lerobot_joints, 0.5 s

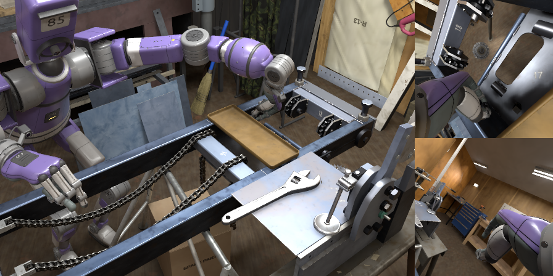R joints 111 55 -35 103 59 -61 22, 679 -239 996, 58 18 -80, 76 23 60, 16, tips 15 25 124, 16 69 125, 7 44 74, -10 40 66. L joints 142 48 -111 42 -88 106 -125, 549 470 771, -53 -41 -74, -15 -82 56, 5, tips 15 -32 124, 16 -59 125, 6 -44 67, -10 -41 58. Torso joints 182. Base. Camera 1230 -440 1555, -56 56 -61, 71 70 -1
{"right_j1.pos": 110.9, "right_j2.pos": 54.5, "right_j3.pos": -34.6, "right_j4.pos": 103.3, "right_j5.pos": 58.6, "right_j6.pos": -60.7, "right_j7.pos": 21.8, "right_grip.pos": 16, "right_thumb_x.pos": 14.9, "right_thumb_y.pos": 25.4, "right_thumb_z.pos": 124.1, "right_index_x.pos": 15.5, "right_index_y.pos": 68.8, "right_index_z.pos": 125.0, "right_middle_x.pos": 6.6, "right_middle_y.pos": 43.6, "right_middle_z.pos": 74.3, "right_ring_x.pos": -9.8, "right_ring_y.pos": 39.9, "right_ring_z.pos": 66.2, "left_j1.pos": 142.4, "left_j2.pos": 47.8, "left_j3.pos": -110.8, "left_j4.pos": 42.2, "left_j5.pos": -88.2, "left_j6.pos": 105.9, "left_j7.pos": -124.8, "left_grip.pos": 5, "left_thumb_x.pos": 15.2, "left_thumb_y.pos": -32.1, "left_thumb_z.pos": 124.0, "left_index_x.pos": 15.7, "left_index_y.pos": -59.2, "left_index_z.pos": 125.1, "left_middle_x.pos": 6.4, "left_middle_y.pos": -44.0, "left_middle_z.pos": 66.7, "left_ring_x.pos": -9.9, "left_ring_y.pos": -41.0, "left_ring_z.pos": 58.1, "t1.pos": 182.4, "forward.pos": 0.0, "left.pos": 0.0, "turn_left.pos": 0.0}

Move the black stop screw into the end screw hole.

{"right_j1.pos": 110.7, "right_j2.pos": 54.6, "right_j3.pos": -34.6, "right_j4.pos": 103.3, "right_j5.pos": 58.6, "right_j6.pos": -60.5, "right_j7.pos": 21.8, "right_grip.pos": 17, "right_thumb_x.pos": 14.5, "right_thumb_y.pos": 24.7, "right_thumb_z.pos": 124.2, "right_index_x.pos": 15.4, "right_index_y.pos": 68.7, "right_index_z.pos": 124.9, "right_middle_x.pos": 6.6, "right_middle_y.pos": 43.7, "right_middle_z.pos": 74.5, "right_ring_x.pos": -9.8, "right_ring_y.pos": 39.9, "right_ring_z.pos": 66.3, "left_j1.pos": 148.0, "left_j2.pos": 51.4, "left_j3.pos": -116.6, "left_j4.pos": 65.7, "left_j5.pos": -101.1, "left_j6.pos": 105.0, "left_j7.pos": -103.1, "left_grip.pos": 0, "left_thumb_x.pos": 17.2, "left_thumb_y.pos": -47.3, "left_thumb_z.pos": 119.3, "left_index_x.pos": 18.2, "left_index_y.pos": -43.2, "left_index_z.pos": 119.1, "left_middle_x.pos": 6.4, "left_middle_y.pos": -44.0, "left_middle_z.pos": 63.9, "left_ring_x.pos": -9.9, "left_ring_y.pos": -41.8, "left_ring_z.pos": 56.5, "t1.pos": 183.3, "forward.pos": -0.1, "left.pos": -0.1, "turn_left.pos": 0.0}
